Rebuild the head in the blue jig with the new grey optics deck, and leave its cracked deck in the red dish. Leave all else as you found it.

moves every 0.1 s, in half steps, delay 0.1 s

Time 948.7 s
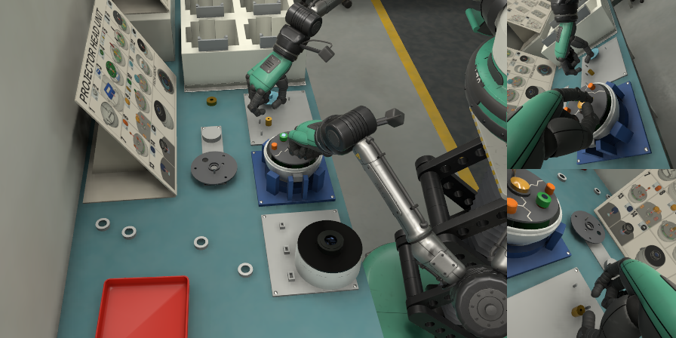C545 R507701506500600500418500442010t518529606i518565608m507543573r490540563l479539557e589645577 L529694446498600505539505408000t533422594i529390621m505460564r490463559l478463554e586685365

R528440446500498500500r500500502e484488493 L499522506
R538466424500496500500r500500502 L498522504i500501501
R544490412500496500500 L498528504
R541500409500496500500 L498528504i499503502
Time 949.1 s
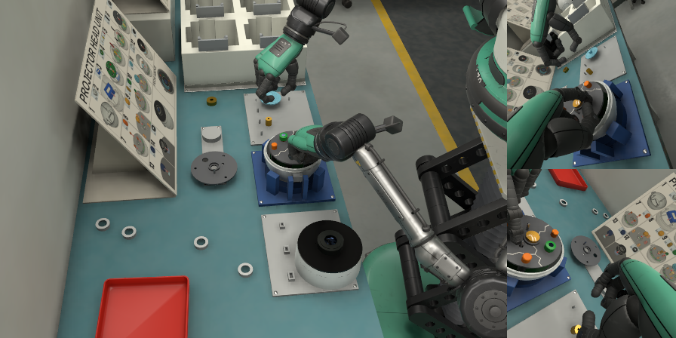C545 R514690493500600500419500441010t518529606i518565608m507543574r490540565l479539559e584644574 L529697447497600508539508408000t533422594i529387620m505460564r490463559l478463554e588686365

R539502413499496498500 L498524504i499505502
R532502429499496498500
R523500450 Li499505502
R512500474 Li499506502
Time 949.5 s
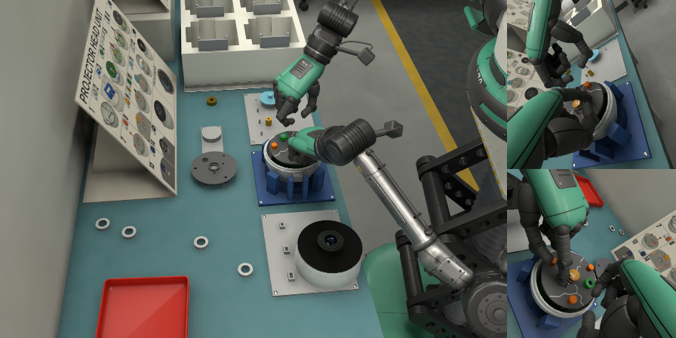C545 R523690475500600500421500439010t518529606i518565608m507543574r490540566l479539559e576647567 L528697447496599510539511408000t533422594i529387620m505460564r490463559l478463554e589686365

Re495494497
Li499507503
Li499506503
R497502503 Li499506503
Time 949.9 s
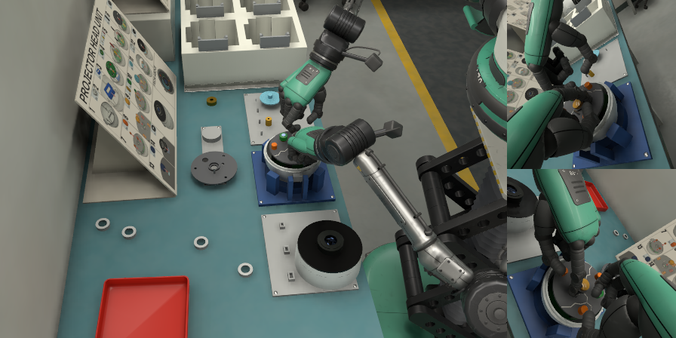C545 R524690473500600500421500439010t518529606i518565608m507543574r490540566l479539559e575646567 L528697447496599510539511408000t533422594i529388621m505460564r490463559l478463554e589686365

Li499507503
R495502504
R493504504 Li498508503
hold
Li498508503
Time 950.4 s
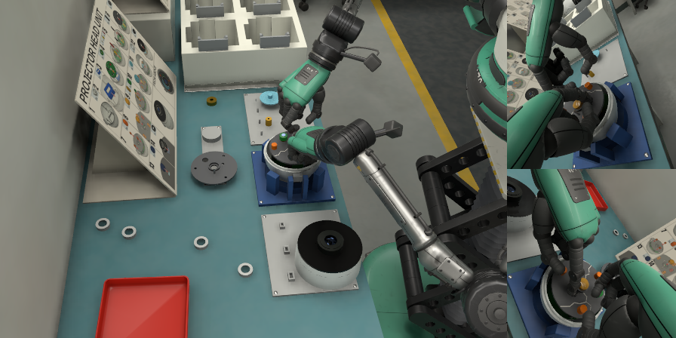C545 R523691473500600500421500439010t518529606i518565608m507543574r490540566l479539559e575647567 L528697447496599510539511408000t533422594i529389621m505460564r490463559l478463554e589686365

Li498509503
hold
R497506503
R497520503
R497530503 Li499509503
R497530503
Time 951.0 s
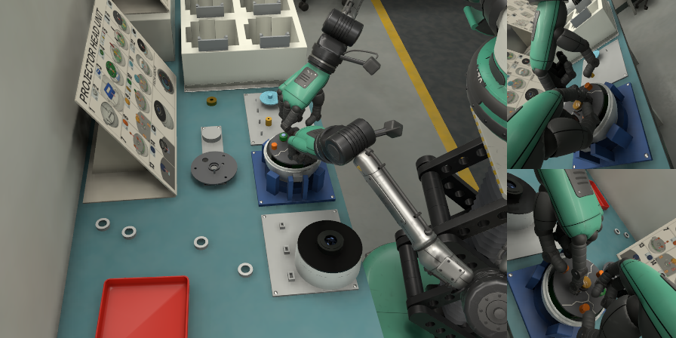C545 R523694473500600500421500439010t518529606i518565608m507543574r490540566l479539559e576648567 L528697447496599511539511408000t533422594i529389621m505460564r490463559l478463554e589686365

R496524501 Li499510503
hold
hold
R498502501
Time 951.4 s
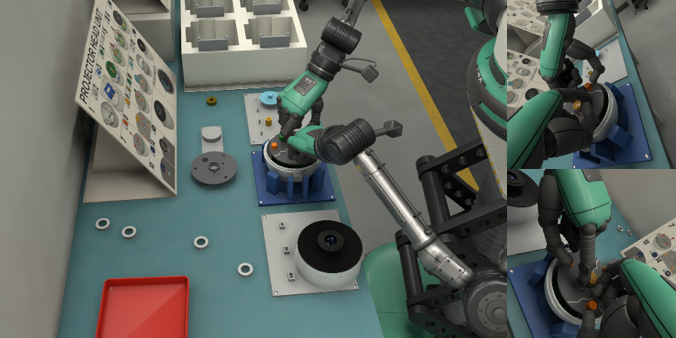C545 R523697473500600500421500439010t518529606i518565608m507543574r490540566l479539559e576649567 L528697447496599510539511409000t533422594i529389621m505460564r490463559l478463554e589686365

Li498510504
Rt500505500i500495500
hold
Ri501495500 Li498511504
Ri501495500
Rt500497500i501495500
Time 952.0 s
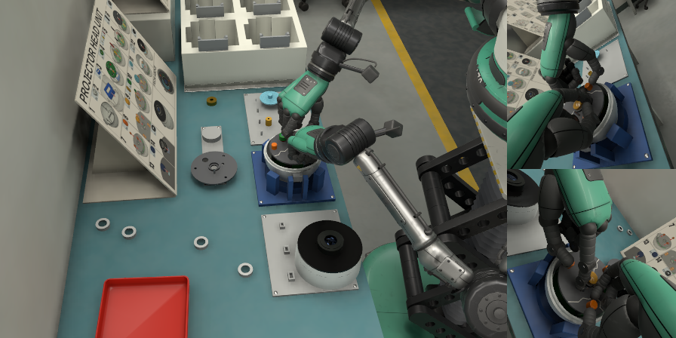C545 R523697473500600500421500439003t518533606i518560608m507543574r490540566l479539559e576649567 L528697447496599511539511408000t533422594i529390621m505460564r490463559l478463554e589686365

Ri501495500 Li499510503
R496502501t500501499i500498498
Rt501509496i501492494m500500498r500500498l500500498
Rt501515493i502487491m500500497r500500497l501500497 Li498511503
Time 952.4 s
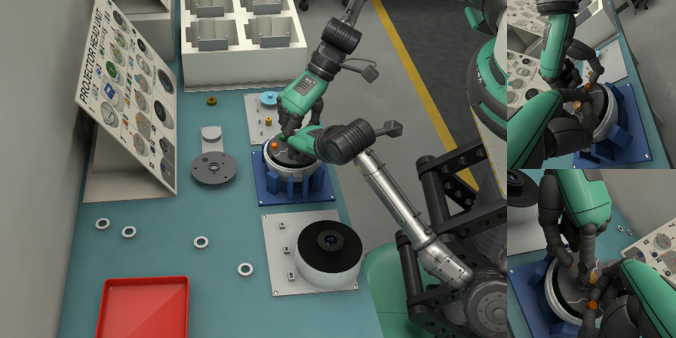C545 R523697473500600500421500439001t518533606i519556607m507543573r490540565l479539559e576649567 L528697447496599511539511408000t533422594i529389621m505460564r490463559l478463554e589686365

Rt502514493i503487492m500500497
R498498501t501509496i502491495m500500497r500500497l501501497
R498496501m500500497r500500497
R496492501t501509495i502490494m500500497l500500498
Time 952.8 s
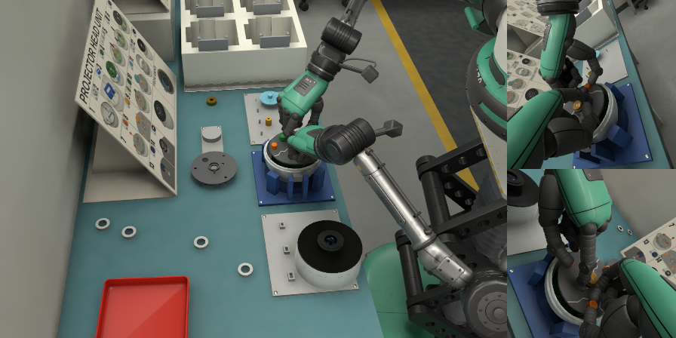C545 R523697473500600500421500439000t518535606i520557608m507543569r490540561l479540555e576649567 L528697448496599511539511408000t533422594i529390621m505460564r490463559l478463554e589686365

R497488500t501511494i501488492m500500497r500500497l500500498
R499486498t501512493i501487491m500500497l500500498 Li498511504
R499488498t502514492i501485489m500500497r500501497l500501498
R499488498m500500497
